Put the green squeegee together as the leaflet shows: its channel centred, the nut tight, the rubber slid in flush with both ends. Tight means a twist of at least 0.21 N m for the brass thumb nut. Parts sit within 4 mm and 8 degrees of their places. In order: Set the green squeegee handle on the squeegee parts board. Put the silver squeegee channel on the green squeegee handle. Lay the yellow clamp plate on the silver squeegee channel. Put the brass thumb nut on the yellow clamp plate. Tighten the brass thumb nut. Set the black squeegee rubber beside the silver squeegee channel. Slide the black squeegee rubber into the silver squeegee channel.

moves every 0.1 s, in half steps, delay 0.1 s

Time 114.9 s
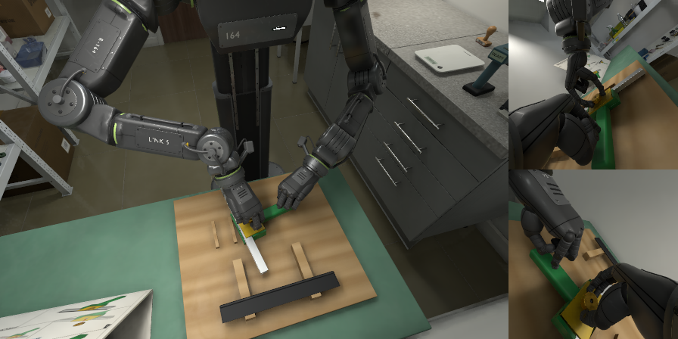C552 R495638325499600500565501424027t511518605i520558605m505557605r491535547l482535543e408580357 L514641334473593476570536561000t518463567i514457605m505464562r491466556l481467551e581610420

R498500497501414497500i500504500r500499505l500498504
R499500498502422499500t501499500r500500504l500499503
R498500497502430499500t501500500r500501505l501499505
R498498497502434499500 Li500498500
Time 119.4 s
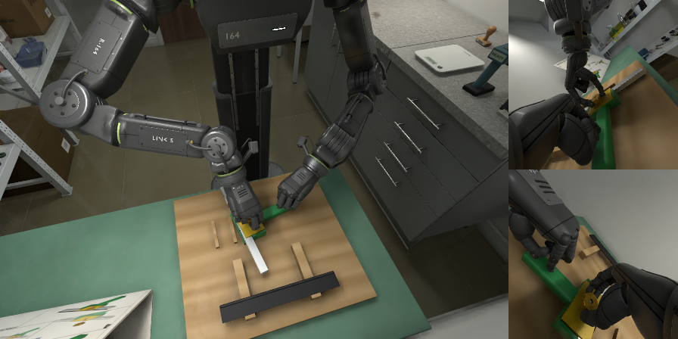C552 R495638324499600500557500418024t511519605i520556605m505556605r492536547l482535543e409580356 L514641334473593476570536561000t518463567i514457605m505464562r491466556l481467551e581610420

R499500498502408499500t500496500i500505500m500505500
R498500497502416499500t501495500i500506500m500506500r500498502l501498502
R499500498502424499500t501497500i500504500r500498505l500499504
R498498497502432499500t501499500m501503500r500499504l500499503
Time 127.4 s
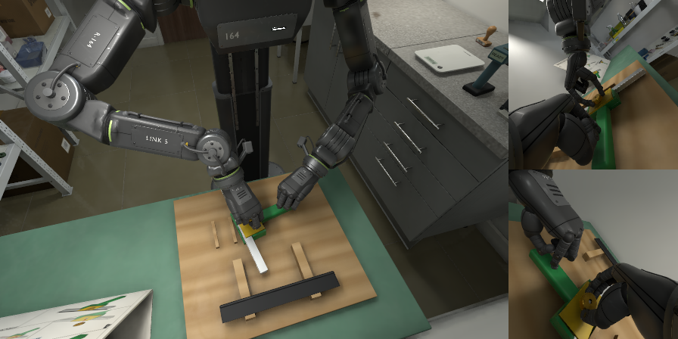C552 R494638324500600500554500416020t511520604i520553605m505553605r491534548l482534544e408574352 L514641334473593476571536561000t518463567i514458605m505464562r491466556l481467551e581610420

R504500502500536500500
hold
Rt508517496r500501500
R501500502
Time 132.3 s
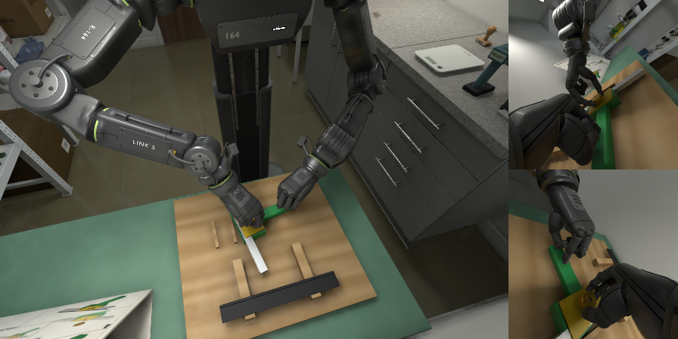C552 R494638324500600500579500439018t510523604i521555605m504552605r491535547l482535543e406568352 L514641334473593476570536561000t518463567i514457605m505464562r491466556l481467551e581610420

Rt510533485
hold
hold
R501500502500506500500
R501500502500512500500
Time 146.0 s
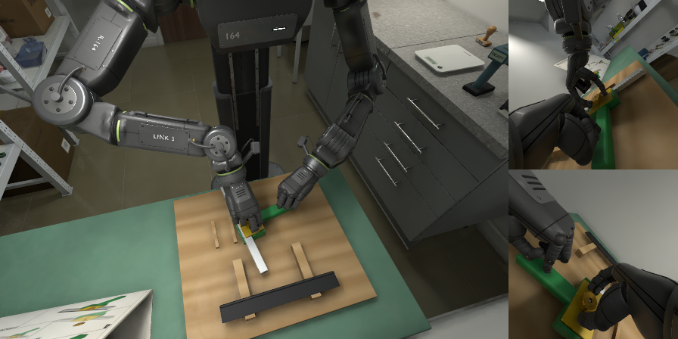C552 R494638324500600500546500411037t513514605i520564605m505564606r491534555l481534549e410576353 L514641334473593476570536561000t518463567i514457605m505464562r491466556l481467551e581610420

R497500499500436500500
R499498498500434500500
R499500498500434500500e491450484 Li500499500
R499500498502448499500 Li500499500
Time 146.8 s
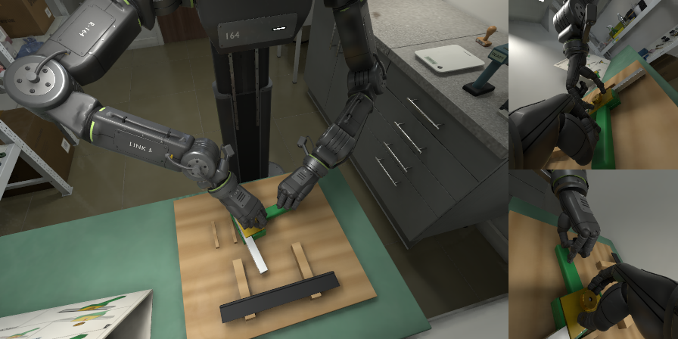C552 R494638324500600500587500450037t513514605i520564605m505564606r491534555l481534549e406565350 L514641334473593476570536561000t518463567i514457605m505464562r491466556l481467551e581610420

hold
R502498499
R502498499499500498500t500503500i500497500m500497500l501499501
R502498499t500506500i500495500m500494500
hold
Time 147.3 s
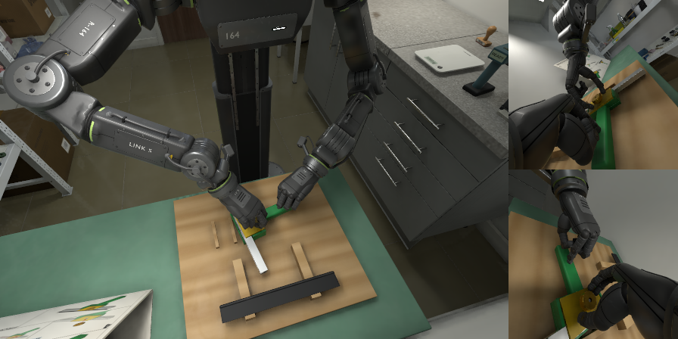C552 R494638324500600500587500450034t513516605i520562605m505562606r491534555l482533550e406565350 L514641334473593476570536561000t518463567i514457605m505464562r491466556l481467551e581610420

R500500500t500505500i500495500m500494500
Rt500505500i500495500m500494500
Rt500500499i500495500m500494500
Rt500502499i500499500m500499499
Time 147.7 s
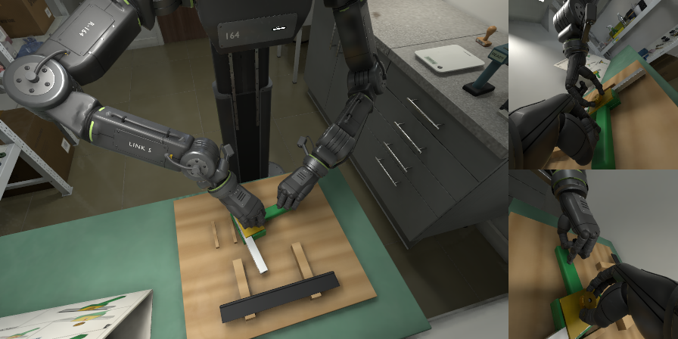C552 R494638324501600500587499450023t513519605i520556606m505555606r491534555l482533550e406565350 L514641334473593476570536561000t518463567i514457605m505464562r491466556l481467551e581610420

Rt501517495i499493498m500492496r500500499l500500499
Rt504533488i498486495m499486493r500500497l500500498
Rt506541479i497480492m499480490l501500498
Rl501500498 Li500499500
R502500499500508500500i497479491r500500498l501500498 Li500499500
R502500499500516500500t506539479i497478491m504487493r500500498
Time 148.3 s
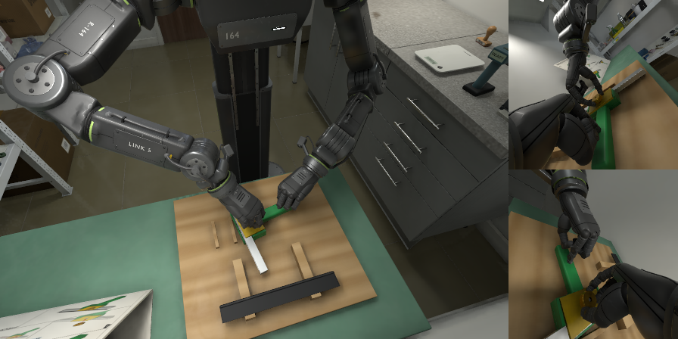C552 R494638324501600500587500450016t512523604i520556605m500549603r492534553l483533548e406565350 L514641334473593476570536561000t518463567i514457605m505464562r491466556l481467551e581610420

R503500501500522500500r500500498l500500498
R503500501498522501500 Li500498500
R504500500500522500500m504485492r500500498l500500498 Li500498500
R504500500500522500500 Li500498500
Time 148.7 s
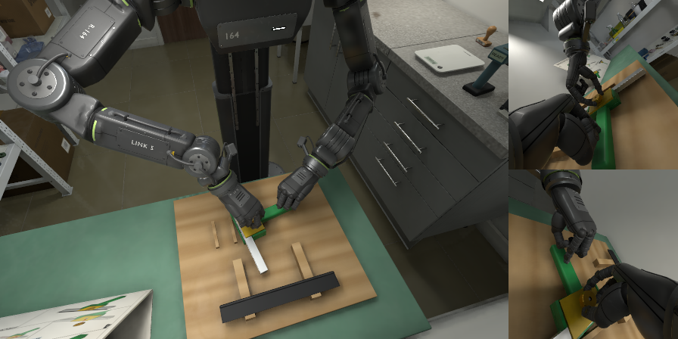C552 R494638324500600500581500441015t511524604i525553605m501550604r492534551l482533546e406568351 L514641334473593476570536561000t518463567i514458605m505464562r491466556l481467551e581610420

R503498498500522500500i491480491r500501498l500501498 Li500498500
R503498498499520498500i491478490 Li500498500
R503498498499518498500 Li500498500
R503498498500518500500 Li500498500
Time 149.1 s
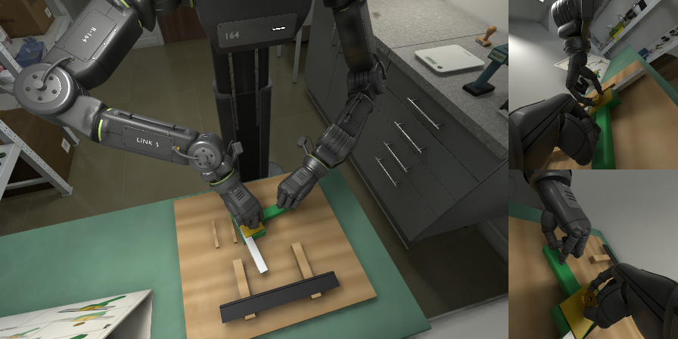C552 R494638324500600500573500431016t509524604i517556605m500548603r492534548l482534543e406570352 L514641334473593476570536561000t518463567i514457605m505464562r491466556l481467551e581610420

R505498501500518500500i501476490m504489493r500501499l500501499 Li500498500
R505498501500518500500 Li500498500
Rm503490494
Ri504479491m500490495r499501499
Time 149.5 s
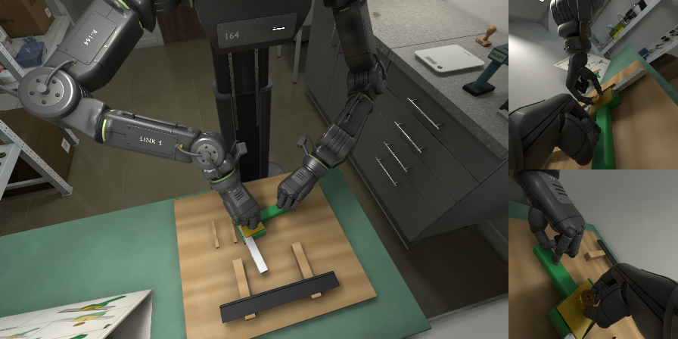C552 R493638324500600500565500424012t509526603i513554604m504547603r492535548l482535543e407572353 L514641334473593476571536561000t518463567i514459605m505464562r491466556l481467551e581610420

Li499495501
Li499495501
Rt510533481i498475488m500499500 Li499494501
Rt510527487i496478491m500497500 Li499494501
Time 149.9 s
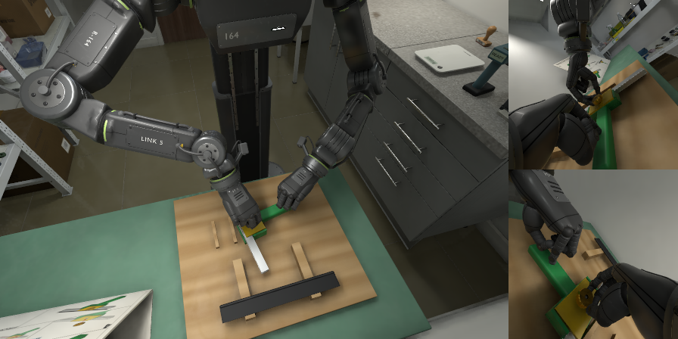C552 R493638323500600500563500422005t506531602i521555605m504541600r491536547l482535542e407573353 L514641334473593476571536561000t518463567i514460604m505464562r491466556l481467551e581610420

Rt505509498i499493499m500498500 Li499493501
Rt502493502i501505501m500500499
Rt500488503i502510502m500498497 Li499492501
Rt500488503i502509501m500498497 Li499492501
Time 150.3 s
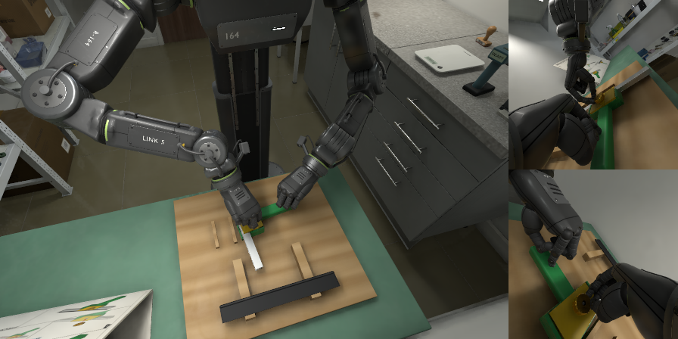C552 R494638324501600500563499422000t507539599i519549604m504546603r491536547l482535542e407573353 L514641334473593476571536561000t518463567i515460605m505464562r491466556l481467551e581610421

Rt501488503i501506501m500501499 Li498491501
Rt503484504i500507501m500508501r500500501l500500501
Rt507477504i500510500m501515502r501497503l500499502
Rt510474504i500506500m501514503r500499504l501498505 Li499493501
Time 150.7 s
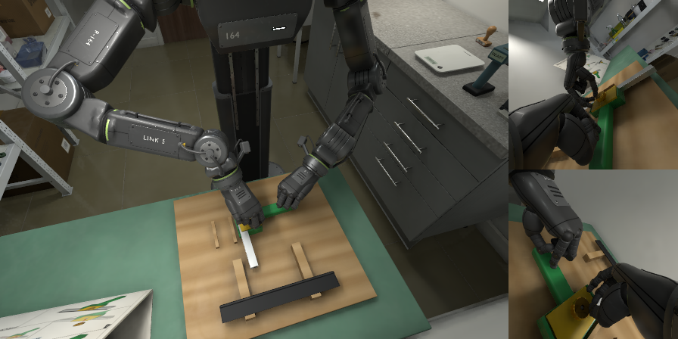C552 R494638324501600500563499422009t505532600i520560605m504547602r491536547l482535542e407573353 L514641334473593476571536561000t518463567i514457605m505464562r491466556l481467551e581610421

Rt512475503i500502500m501510502r500499503l500499503
Rt512477502i500498500r500501504 Li499494501
Rt512478502m500503501r500499504l500500501 Li499494501
Rt513480501r500499504l501500502 Li499494501
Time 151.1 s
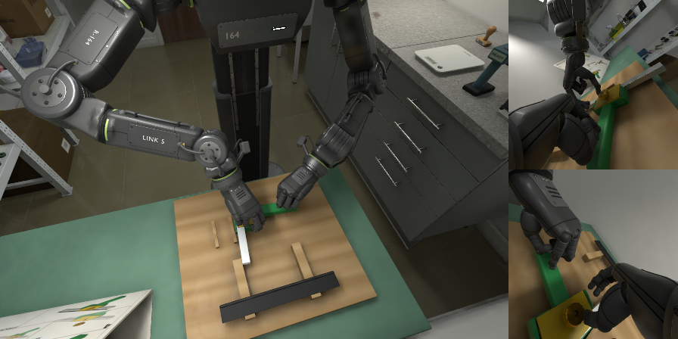C552 R494637323500600499563499423032t508519603i520565605m505562605r491534551l481534546e407572353 L514641334472593476571536561000t518463567i514457605m505464562r491466556l481467551e581610421

Rt514482500m500501500
R501506509t515483500
Rl500500501 Li498494501
Rt515485500l500500501
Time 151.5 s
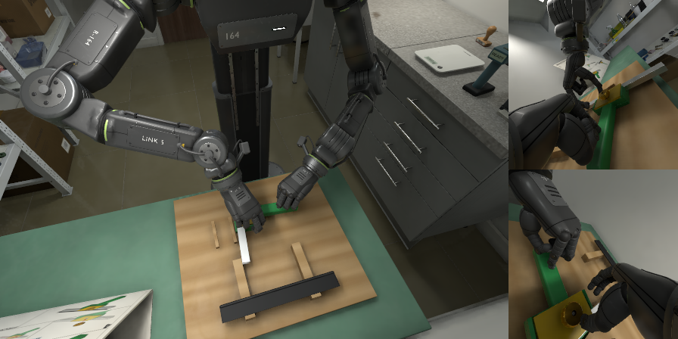C552 R494637323500600500563499423037t510514604i520564605m505563605r491533555l482533548e407572352 L514641334473593476571536561000t518463567i514458605m505464562r491466556l481467551e581610421

Rl500500501
Rt512488499
Li498493501
Rt510490499
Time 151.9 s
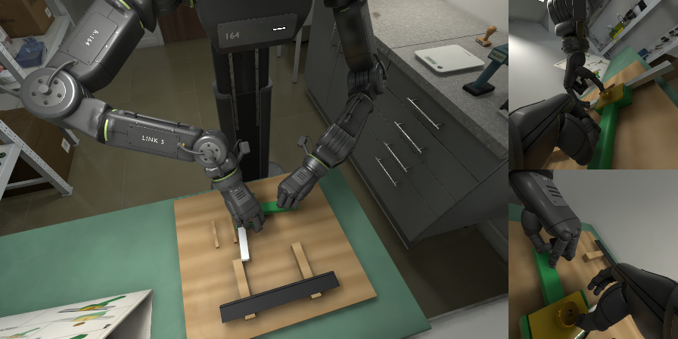C552 R494637323500600500563500423041t515510605i520564605m505564605r491533555l482533549e407572352 L514641334473593476571536561000t518463567i514457605m505464562r491466556l481467551e581610421

Rt509491499
Rt508490499i500502500m500503500
R501502506
R502500503t507490499
R501492502 Li499494501
R501480502t506491499 Li499494501
R499474510500500500500t506492500 L499520503i499494501
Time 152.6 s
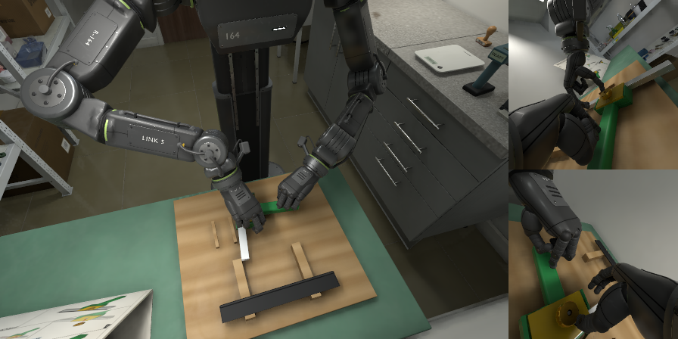C552 R494637323500600500563500423044t515510604i520565605m505566605r491533555l482533549e407572353 L514641334473593476571536561000t518463567i514457605m505464562r491466556l481467551e581610421

R499476519t505496500 L499516503501500497500i499494501
R497486527t498504501 L498508504501502497500i499495500
R496494537t494509500 L495498503502504499500i499496500
R495500540t493509500 L493492504502512499500
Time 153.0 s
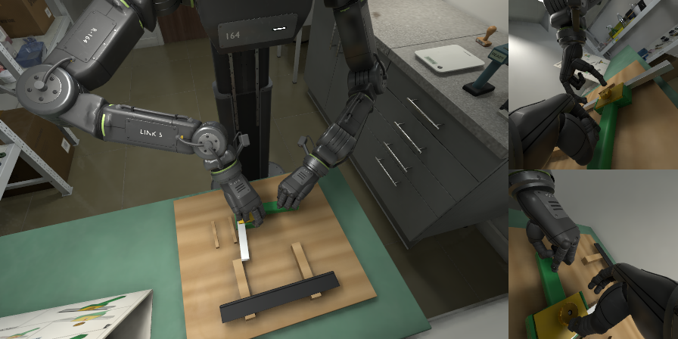C552 R494633326500600500563500423050t520503604i520565605m505566605r491533555l482533549e406571353 L514641334473593476571536561000t518463567i514455606m505464562r491466556l481467551e581610421

R495502535 L489488504500520500500i499497500
R498506524 L485490506499530498500
R499514514 L484494505499536498500i500501500
R500520507 L486500504502536499500i500503499
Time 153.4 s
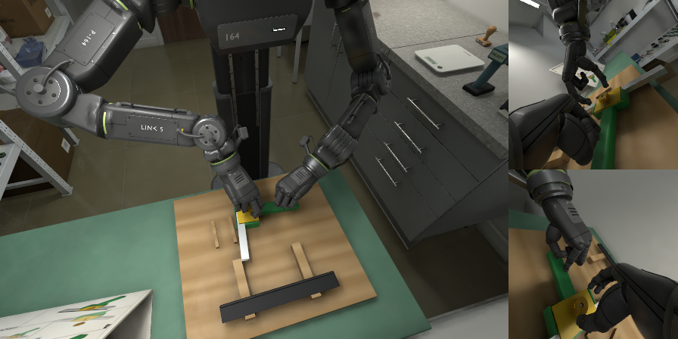C552 R493634331500600500563500423041t513512604i520565605m505566605r491533555l482533549e404572354 L512640335471593479577536553000t518463567i514456606m505464562r491466556l481467551e583608417

R499522503e506504499 L487504501502530499500
R499520503 L491510501i500502499
R501514502 L494514501500510500500i500501500
R501508502 L497516502i500501500
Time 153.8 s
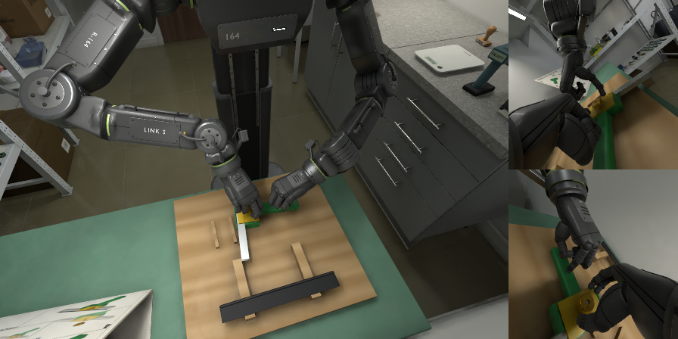C552 R493637332500600500563500423041t513512604i520565605m505566605r491533555l482533549e405573355 L510640335469594485586535538000t518463567i514459605m505464562r491466556l481467551e583606411

L498520504i500499500
L497524502i500499500
L497526502
hold
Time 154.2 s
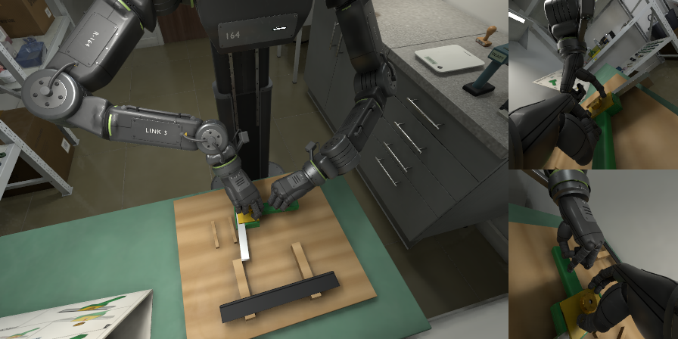C552 R493638332500600500563500423041t513512604i520565605m505566605r491533555l482533549e405574355 L510641335468593485586536537000t518463567i515461604m505464562r491466556l481467551e583606411

hold
R498502501500498500500i500499500m500499500l500499501
R498502501500496500500t500504500i500495500m500495500
hold
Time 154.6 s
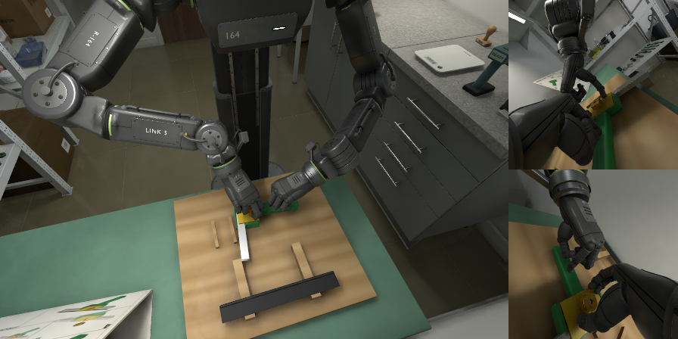C552 R493638332500600500564500423041t513512604i520565605m505566605r491533555l482533549e405574355 L509641335467593485586536537000t518463567i515462604m505464562r491466556l481467551e582606410

Rt500505500i500495500m500495500
R497500499t500504500i500495500m500495500
Rt500504500i500495500m500495500
Rt500504500i500495500m500495500
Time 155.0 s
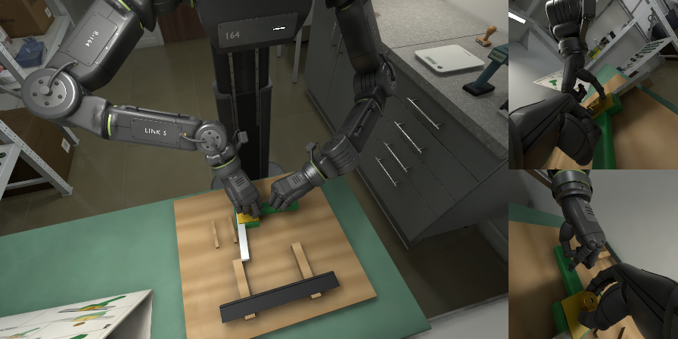C552 R493638332500600500565500424030t513517604i520559605m505560605r491533555l482532550e405574355 L509641335467593485586536537000t518463568i515462604m505464562r491466556l481467551e582606410

Rt500504500i500495500m500495500
Rt500504500i499499500m500495500 Li500497501
Rt500506499i499496499m500497499
Rt502522493i498489496m500491496r500501498l501501498
Rt504535484i497481493m500484492r500500497 Li499497501
Rt505538481i497480492m499482491
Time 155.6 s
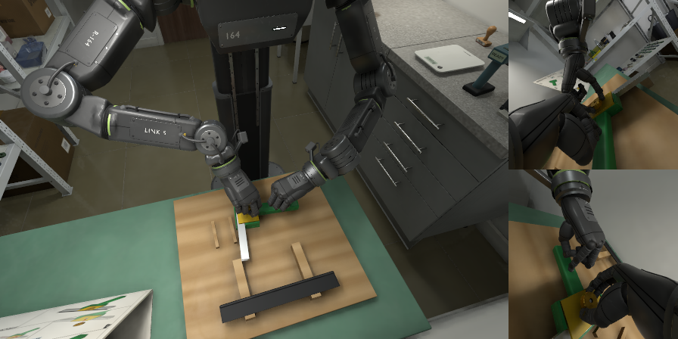C552 R493638332500600500565500424021t513521605i520555605m505555605r491534555l482533550e405573355 L510641335467593485586536537000t518463568i515461604m505464562r491466556l481467551e582606410

Ri497478491m499481490r500500498l500500498
R499500498500508500500r500500498 Li499496501
R499500498500514500500t505537481r500500498l500500498
R500500500500520500500i493481492r500500498l501501498
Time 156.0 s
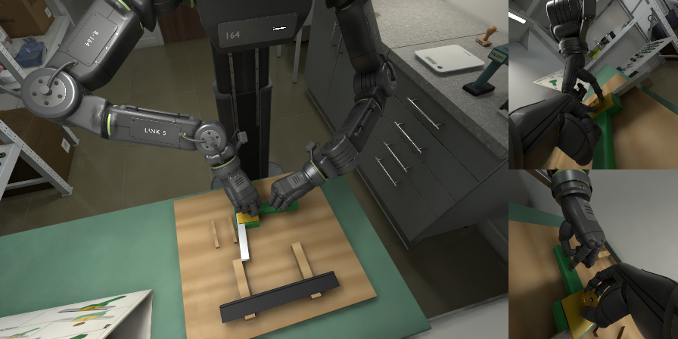C552 R493638332500600500564500423018t513523604i524552605m505554605r492534552l482533547e405574355 L510641335467593485586536537000t518463568i515461604m505464562r491466556l481467551e582606410

R500500500500522500500
R500500500500522500500t506538480r500500498l500500498
R500500500500522500500
R500500500500522500500
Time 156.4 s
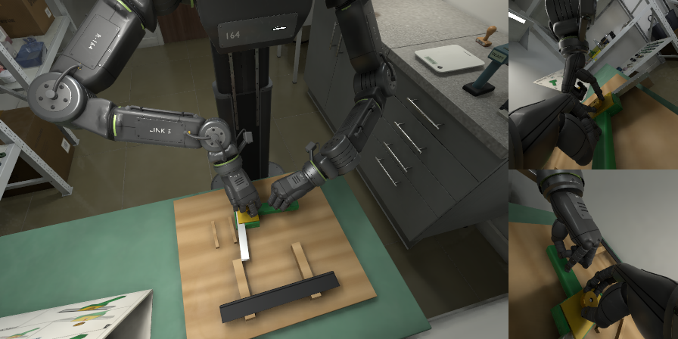C552 R493638332500600500554500416018t511523604i524552605m506555605r492534550l482534545e406576355 L510641335467593485586536537000t518463568i515461604m505464562r491466556l481467551e582606410

R499500498500520500500t509537480m498480490r500501499l500501499
R499500498500514500500 Li499495501
hold
Rt511538480r500501499l500501499 Li499494501
